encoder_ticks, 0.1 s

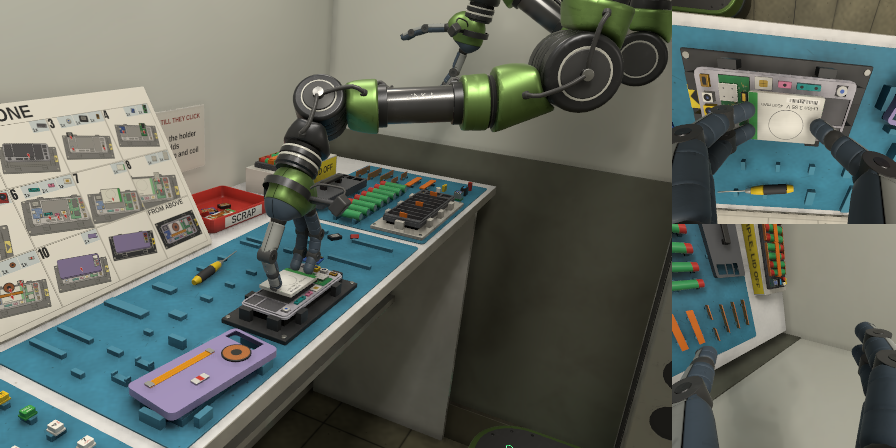R joints 0 -8 130 0 -112 0, 502 -219 303, 76 0 -64, 64 0 76, 126, tips 0 -75 146, 12 74 147, -12 74 147. L joints 26 1 83 -38 -69 -107, 425 458 57, 0 0 -100, 0 100 0, 52, tips 0 34 145, 12 -35 147, -12 -35 147. Torso joints 810. Base. Camera 9 1121 425, 43 -83 -35, -88 -48 6
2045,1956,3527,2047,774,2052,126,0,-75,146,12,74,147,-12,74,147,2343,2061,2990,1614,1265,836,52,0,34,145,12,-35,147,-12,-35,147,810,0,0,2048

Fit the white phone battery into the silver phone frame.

2045,1956,3527,2047,775,2052,126,0,-76,146,12,74,147,-12,74,147,2340,2064,2980,1606,1268,844,37,0,19,142,12,-24,145,-12,-24,145,810,0,0,2048
